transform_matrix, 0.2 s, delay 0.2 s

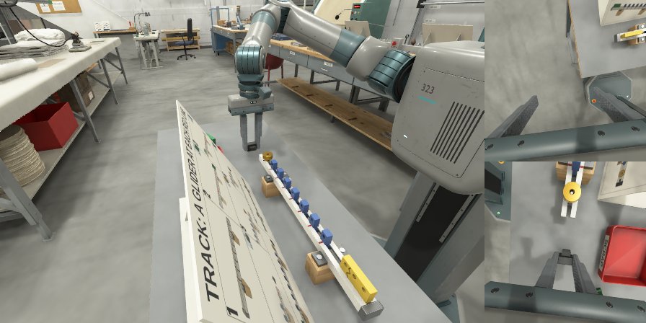R 517 -254 46, 0 0 -100, 100 5 0, 31. L 348 492 240, 0 0 -100, 0 -100 0, 128. Base. Camera 686 381 416, -18 -82 -55, -97 23 -3
right matrix: -0.051 0.999 0.000 0.517 0.999 0.051 0.004 -0.254 0.004 0.000 -1.000 0.046; gripper: 0.031
left matrix: 1.000 0.000 -0.002 0.348 0.000 -1.000 -0.002 0.492 -0.002 0.002 -1.000 0.240; gripper: 0.128
base: 0.000 0.000 0.000

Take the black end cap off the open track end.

right matrix: -0.051 0.999 -0.001 0.527 0.999 0.051 -0.002 -0.305 -0.002 -0.001 -1.000 0.021; gripper: 0.000
left matrix: 1.000 0.000 -0.001 0.348 0.000 -1.000 -0.001 0.492 -0.001 0.001 -1.000 0.240
